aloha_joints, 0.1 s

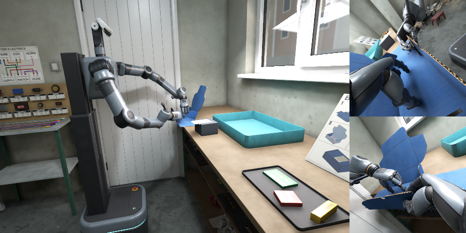R joints 17 21 -56 82 -34 -6 138, 529 119 842, 6 92 -38, 100 -6 1, 2, tips 16 38 121, 24 57 123, 6 56 122, -13 40 60. L joints 75 47 -124 50 -1 55 58, 620 219 818, 6 -1 -100, 5 100 -1, 49, tips 17 -2 123, 28 -91 125, 6 -44 75, -13 -40 67. Torso joints 678. Base. Camera 274 -1329 1192, 16 96 -23, 98 -18 -6
[1.315, 0.816, -2.166, 0.872, -0.016, 0.969, 1.011, 0.51, 0.017, -0.002, 0.123, 0.028, -0.091, 0.125, 0.006, -0.044, 0.075, -0.013, -0.040, 0.067, 0.298, 0.371, -0.975, 1.436, -0.592, -0.097, 2.406, 0.02, 0.016, 0.038, 0.121, 0.024, 0.057, 0.123, 0.006, 0.056, 0.122, -0.013, 0.040, 0.060, 0.678, 0.000, 0.000, 0.000]

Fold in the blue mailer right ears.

[1.273, 0.778, -2.161, 0.806, 0.007, 0.998, 0.981, 0.36, 0.015, -0.010, 0.124, 0.028, -0.089, 0.124, 0.006, -0.044, 0.075, -0.013, -0.040, 0.067, 0.308, 0.375, -0.978, 1.428, -0.582, -0.092, 2.410, 0.00, 0.017, 0.043, 0.119, 0.024, 0.054, 0.122, 0.006, 0.054, 0.121, -0.013, 0.040, 0.061, 0.677, 0.000, 0.000, -0.001]
